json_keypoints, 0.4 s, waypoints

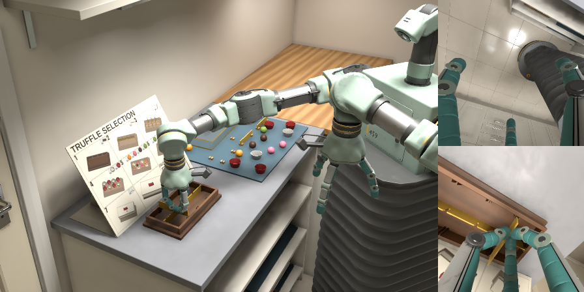R 658 -196 911, -5 3 -100, 78 62 -2, 0, tips 0 -9 147, 5 3 146, -6 3 146. L 409 195 1158, 0 0 -100, 0 -100 0, 142, tips 0 82 147, 71 -41 147, -71 -41 147. Base. Camera 1008 903 1786, -35 -79 -50, -92 40 0
{"right": {"points": [663.2, -199.3, 1030.7, 649.8, -201.9, 911.0, 665.5, -189.5, 910.7], "thumb": [0.0, -9.4, 146.7], "index": [5.3, 3.3, 145.7], "middle": [-6.1, 3.1, 146.3]}, "left": {"points": [409.3, 194.8, 1277.8, 409.2, 113.6, 1157.9, 409.1, 275.7, 1157.7], "thumb": [0.0, 82.0, 146.6], "index": [71.1, -41.1, 146.5], "middle": [-71.1, -41.0, 146.5]}, "base": [0.0, 0.0, 0.000]}

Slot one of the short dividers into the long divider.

{"right": {"points": [657.9, -194.6, 1023.1, 644.1, -203.4, 903.4, 667.3, -185.1, 903.0], "thumb": [-3.0, 9.7, 135.6], "index": [-11.0, -11.1, 132.7], "middle": [8.4, -9.9, 134.8]}, "left": {"points": [409.7, 194.1, 1277.8, 409.6, 113.0, 1157.8, 409.5, 275.1, 1157.7]}, "base": [0.1, 0.1, 0.000]}
